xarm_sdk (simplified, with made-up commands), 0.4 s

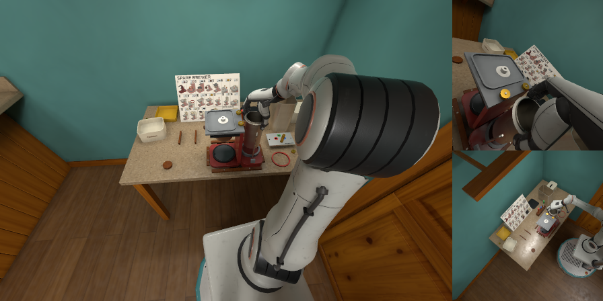R 586 -146 264, 3 -1 -100, 94 35 2, 83, tips 22 14 176, 34 119 178, 9 118 178, -14 61 79, -31 60 73. Base. Camera 16 137 786, 62 -15 -77, -24 -97 0
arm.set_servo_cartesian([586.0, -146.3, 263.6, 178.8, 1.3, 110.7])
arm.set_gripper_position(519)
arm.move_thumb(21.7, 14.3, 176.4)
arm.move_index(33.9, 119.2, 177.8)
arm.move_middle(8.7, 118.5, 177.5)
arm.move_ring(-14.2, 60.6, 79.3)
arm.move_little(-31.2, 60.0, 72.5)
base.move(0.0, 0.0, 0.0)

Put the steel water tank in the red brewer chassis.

arm.set_servo_cartesian([585.9, -146.9, 224.6, 178.6, 1.5, 110.7])
arm.set_gripper_position(428)
arm.move_thumb(22.6, 41.0, 173.5)
arm.move_index(32.5, 104.9, 177.1)
arm.move_middle(8.5, 102.5, 174.6)
arm.move_ring(-14.6, 60.5, 79.2)
arm.move_little(-30.7, 59.9, 72.6)
base.move(-0.1, 0.0, 0.0)
